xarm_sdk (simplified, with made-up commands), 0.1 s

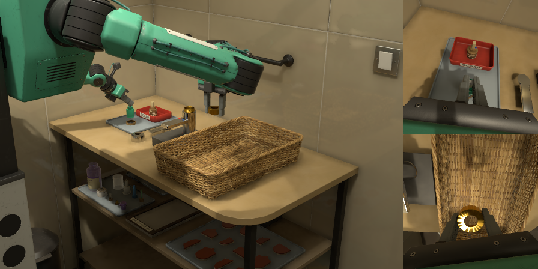R 609 -149 204, -1 -1 -100, 19 -98 0, 46. L 652 389 103, 72 -2 -69, -2 -100 1, 8. Base. Camera -595 -1286 771, 66 66 -37, 71 -71 0
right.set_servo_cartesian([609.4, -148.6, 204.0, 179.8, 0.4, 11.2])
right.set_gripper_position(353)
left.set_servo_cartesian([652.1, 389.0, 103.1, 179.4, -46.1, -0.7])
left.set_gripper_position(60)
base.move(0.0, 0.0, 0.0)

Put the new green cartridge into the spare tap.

right.set_servo_cartesian([609.6, -148.6, 204.0, 179.8, 0.4, 11.2])
right.set_gripper_position(275)
left.set_servo_cartesian([651.4, 388.2, 105.9, 179.5, -46.1, -0.7])
left.set_gripper_position(0)
